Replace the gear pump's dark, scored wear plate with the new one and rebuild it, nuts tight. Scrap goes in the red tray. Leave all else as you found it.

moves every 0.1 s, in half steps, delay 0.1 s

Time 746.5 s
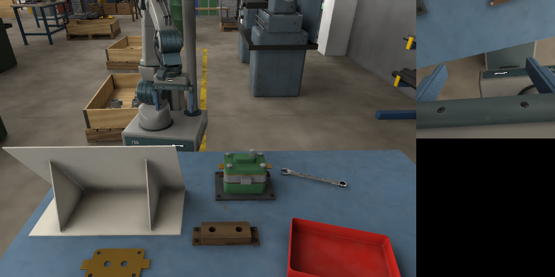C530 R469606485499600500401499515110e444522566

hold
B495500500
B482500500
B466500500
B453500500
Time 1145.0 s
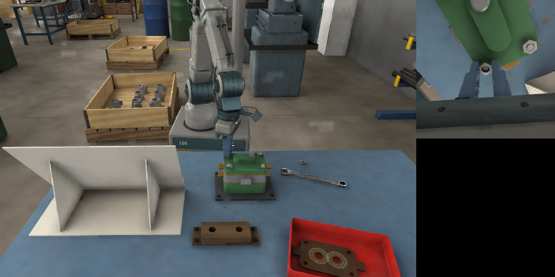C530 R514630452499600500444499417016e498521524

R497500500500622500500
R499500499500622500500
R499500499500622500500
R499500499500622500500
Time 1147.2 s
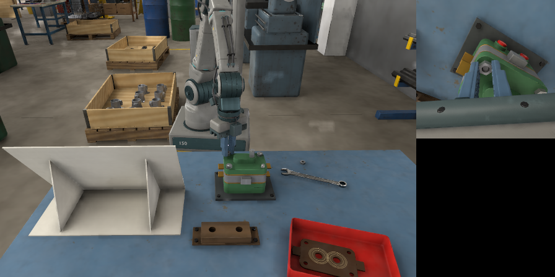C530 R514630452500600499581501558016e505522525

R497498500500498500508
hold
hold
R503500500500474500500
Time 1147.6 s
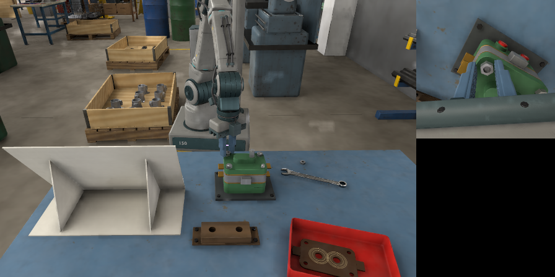C530 R513630452500600499581501559024e505522525

R500500500500428500500
R500500500500392500500
R500500500500380500500
R500500500500378500500
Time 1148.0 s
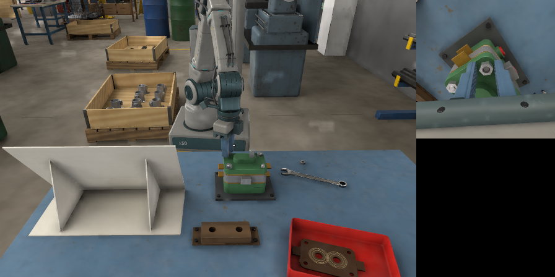C530 R514630452500600500528500596024e503522525

R500500500500378500500
R500500500500380500500
R500500500500380500500
R499500501500378500500
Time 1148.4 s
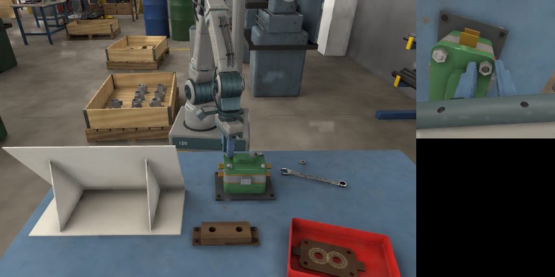C530 R514630452500600500445500583024e501521524

R499500501500378500500
R500500500501380501500
R499500499500380503500
R500500500500378500500e497500500
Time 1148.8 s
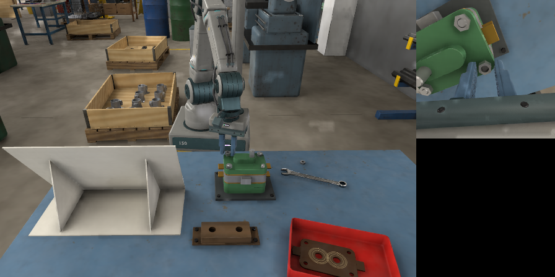C530 R514630452499600500401499511024e499521524

R499500501500378500500
R500500500500378500500
R499500499500380500500
R500500500500380500500
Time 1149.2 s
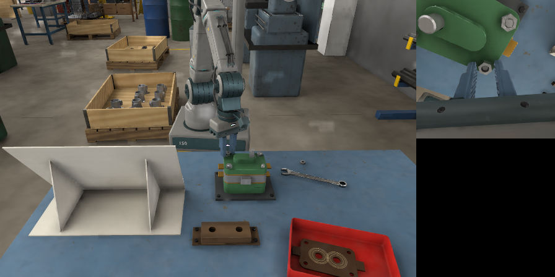C530 R513630452499600500428499431024e498521524

R501500501500378500500
R500500500500378500500
R499500499501378501500
R500500500500380500500
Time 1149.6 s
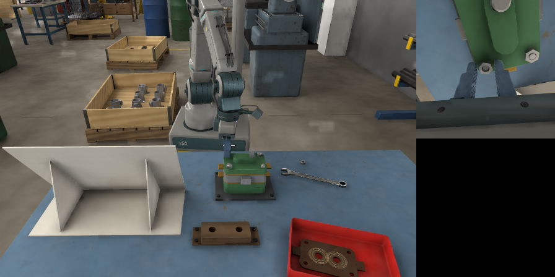C530 R513630452499600500507500400024e496521523

R501500501500380500500
R499498501500378500500
R500500500500378500500
R501500499500404500476
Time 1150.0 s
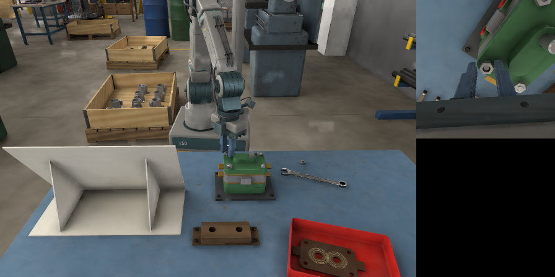C530 R514630452499600500586501449023e494521522

R500500500500452500500
hold
R499500501500500500500
R499500501500526500500
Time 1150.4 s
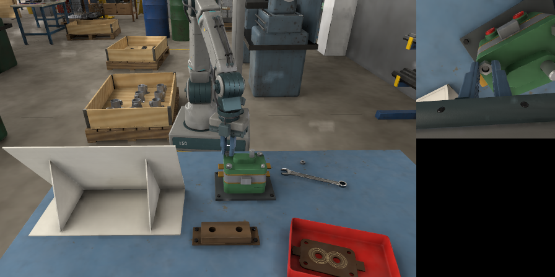C530 R514630452499600499591501459016e493522522

R499500501500572500500
R499500501500608500500
R499500501500622500500
R499500501500622500500
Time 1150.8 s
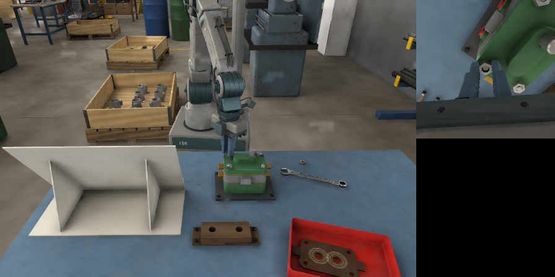C530 R514630452499600499537500407016e495521523

R499500501500622500500
R499500501500622500500
R499500501500622500500
R497500500500620500500
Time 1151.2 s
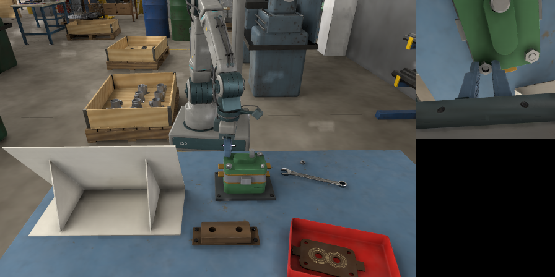C530 R514630452499600500463499407016e496521523

R497500500500620500500
R497500500500622500500
R499500499500622500500
R499500499500622500500
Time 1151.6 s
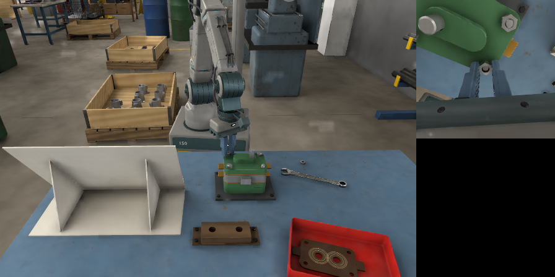C530 R514630452499600500405499469016e498521523

R499500499500622500500e517500505
R497500500500620500500
R497500500500620500500
R497500500500622500500
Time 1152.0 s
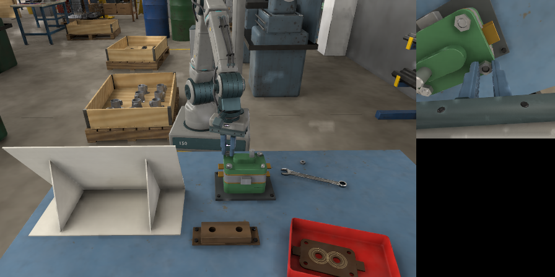C530 R514630452499600500415499552016e501522524

R497500500500622500500
R497500500500622500500
R497500500499622501500
R497500500499622501500
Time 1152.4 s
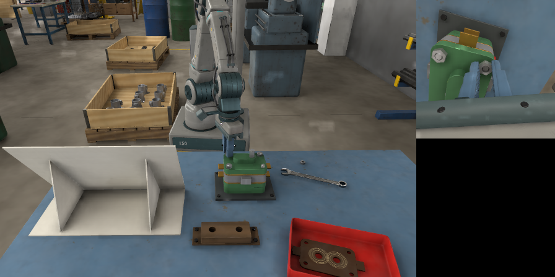C530 R514630452499600500497500600016e503522524

R497500500500620500500
R497500500500620500500
R497500500500622500500
R497500500500596500500
